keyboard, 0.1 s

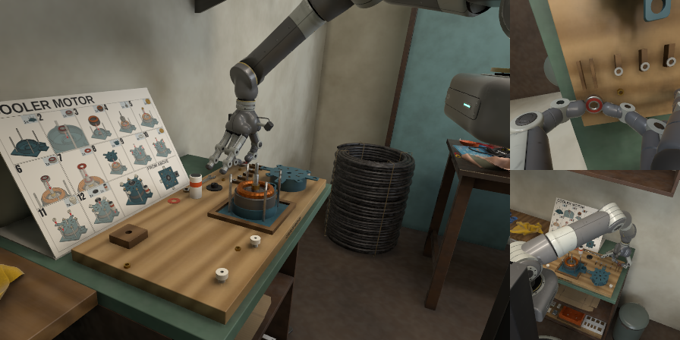R -19 344 1028, 0 100 0, -62 0 -78, 24, tips 0 -26 158, 30 124 157, 0 21 160, -30 122 160. Camera 379, 2 34 94, 100 -6 0

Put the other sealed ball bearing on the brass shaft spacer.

> r4 x15 ring 0 -3 2
